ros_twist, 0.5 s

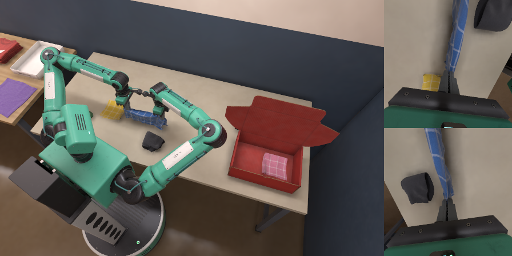R 483 -72 939, -3 0 -100, 96 27 -3, 2. L 430 132 941, -4 0 -100, -96 -26 3, 2. Base. Camera -82 -613 2019, 46 28 -84, 53 -85 1

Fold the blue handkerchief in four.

right_twist: {linear: {x: 0.083, y: 0.024, z: -0.036}, angular: {x: -0.04, y: 0.15, z: 0.00}}
right_gripper: {position: 0.005}
left_twist: {linear: {x: 0.082, y: 0.021, z: -0.037}, angular: {x: -0.06, y: 0.17, z: 0.00}}
left_gripper: {position: 0.003}
cmd_vel: {linear: {x: 0.000, y: 0.000}, angular: {z: 0.000}}
